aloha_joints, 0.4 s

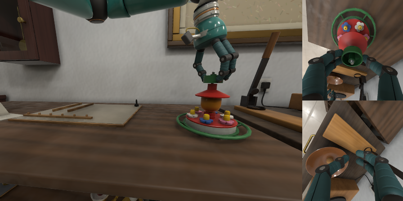R joints 131 66 -100 63 -56 68 134, 694 -243 159, 25 31 -92, 37 85 39, 15, tips 0 -17 145, 12 16 147, -12 16 147. L joints 130 59 -80 101 -78 78 120, 536 52 164, 18 -18 -97, 66 75 -2, 44, tips 0 31 145, 12 -30 146, -12 -31 146. Torso joints 365. Base. Head 31 10. Camera 172 48 144, 84 51 -17, 52 -85 0
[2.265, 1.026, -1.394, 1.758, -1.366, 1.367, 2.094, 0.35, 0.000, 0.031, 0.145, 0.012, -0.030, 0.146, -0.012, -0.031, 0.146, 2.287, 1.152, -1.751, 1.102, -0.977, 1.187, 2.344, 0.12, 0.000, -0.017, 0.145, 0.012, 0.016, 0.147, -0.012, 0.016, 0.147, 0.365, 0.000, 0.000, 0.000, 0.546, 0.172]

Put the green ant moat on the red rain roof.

[2.259, 1.027, -1.396, 1.764, -1.373, 1.360, 2.097, 0.23, 0.000, 0.019, 0.143, 0.012, -0.021, 0.144, -0.012, -0.021, 0.145, 2.287, 1.152, -1.751, 1.102, -0.977, 1.187, 2.344, 0.12, 0.000, -0.017, 0.145, 0.012, 0.016, 0.147, -0.012, 0.016, 0.147, 0.365, 0.000, 0.000, 0.000, 0.544, 0.172]
